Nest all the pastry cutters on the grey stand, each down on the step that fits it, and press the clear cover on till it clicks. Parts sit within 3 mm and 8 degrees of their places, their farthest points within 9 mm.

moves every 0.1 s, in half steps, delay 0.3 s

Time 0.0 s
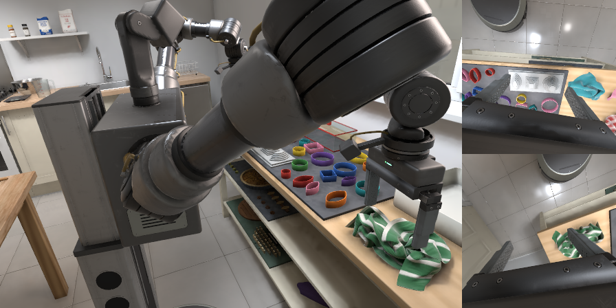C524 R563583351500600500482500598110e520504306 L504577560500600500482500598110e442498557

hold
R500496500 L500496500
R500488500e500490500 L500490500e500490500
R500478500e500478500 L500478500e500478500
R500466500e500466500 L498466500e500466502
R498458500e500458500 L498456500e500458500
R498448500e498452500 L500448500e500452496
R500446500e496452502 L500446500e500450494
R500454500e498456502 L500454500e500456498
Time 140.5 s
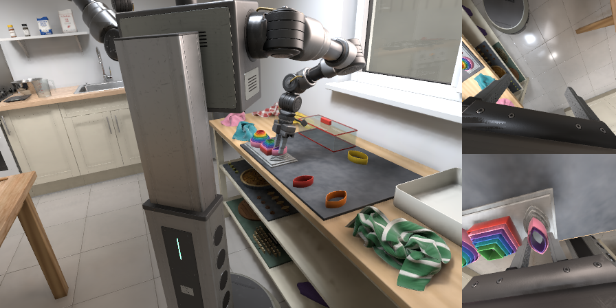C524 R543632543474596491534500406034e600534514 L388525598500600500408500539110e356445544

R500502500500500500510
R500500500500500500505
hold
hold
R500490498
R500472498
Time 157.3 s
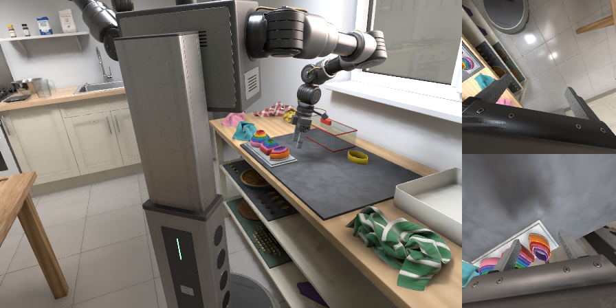C524 R565624541478598497496496400076e612527500 L388525598500600500408500539110e356445544

R554506491498538494500
R552504494496538492500
R550504494496536492500
R556506493496538492500
R564508491498538494500
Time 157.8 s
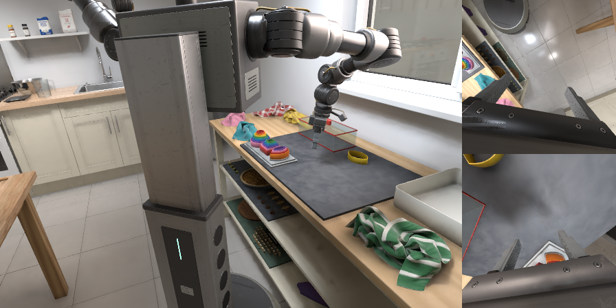C524 R583625538484599501463495407076e618527490 L388525598500600500408500539110e356445544

R576508489498538494500
R586510487496536492500e508494482
R588512487496536492500e506494486
R586512487498538492500
R580514485496538492500
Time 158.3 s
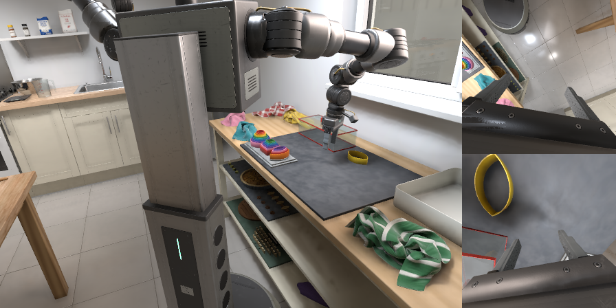C524 R599627536490599502434495425076e620527484 L388525598500600500408500539110e356445544

R574514489496538492500
R562516491498536494500
R546518494498532494500
R528516494498522496500
hold
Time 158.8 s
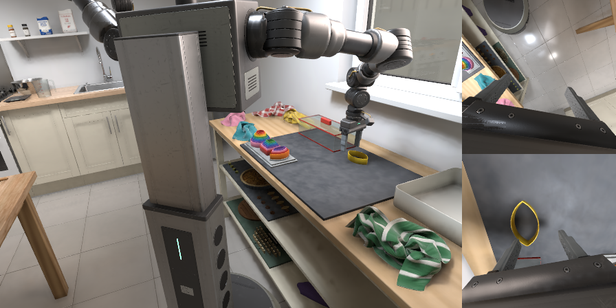C524 R620630533497600501413498451076e621527482 L388525598500600500408500539110e356445544

R502502500500502498500
hold
hold
R500518498
R500534498500498500500
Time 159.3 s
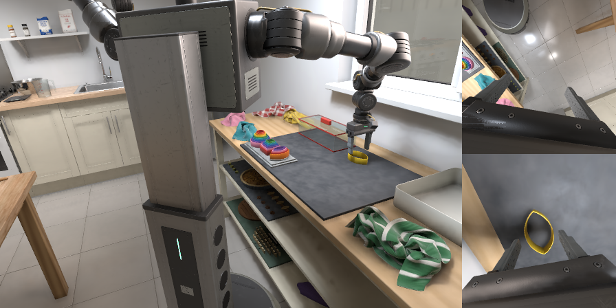C524 R626633532500600500406500465076e621529482 L388525598500600500408500539110e356445544

R500540498
R500532500
R500520500
R500508500
hold
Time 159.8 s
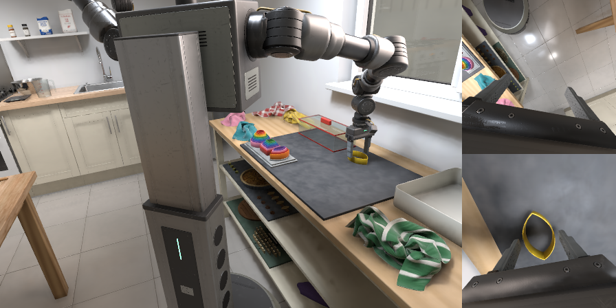C524 R626639532500600500407500464076e619533483 L388525598500600500408500539110e356445544

R500500500500500500482
hold
R500500500
hold
hold
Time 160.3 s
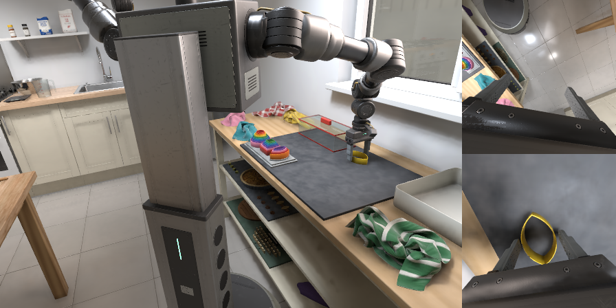C524 R626641532500600500407500464076e618534484 L388525598500600500408500539110e356445544

hold
R498498500500498500495
R496488500
R490476500500494500500
R472468504500480500500
R450466508500468500500e508470500
R430468511500460500500
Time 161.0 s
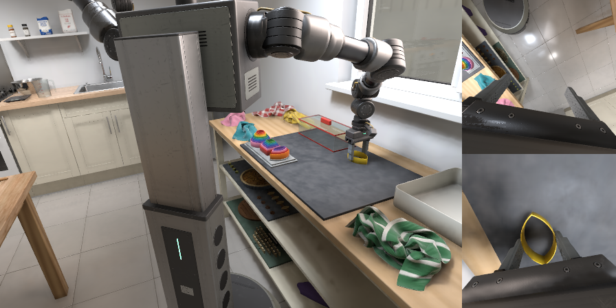C524 R626641532500600500407500464061e619534484 L388525598500600500408500539110e356445544

R420470511500460500500
R412474513500460502500
R408476513500460502500
R410478513500460500500
R414482513500460500500
